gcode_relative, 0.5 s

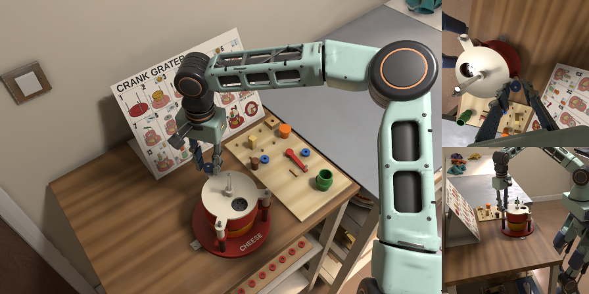R 530 -1 164, -1 -1 -100, 84 54 -1, 33. Base. Camera 48 268 889, 54 -35 -77, -59 -81 -5

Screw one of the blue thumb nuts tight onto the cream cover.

G91 G1 X0.6 Y0.1 Z0.6 A0.1 B-0.1 C12.4 S17.7
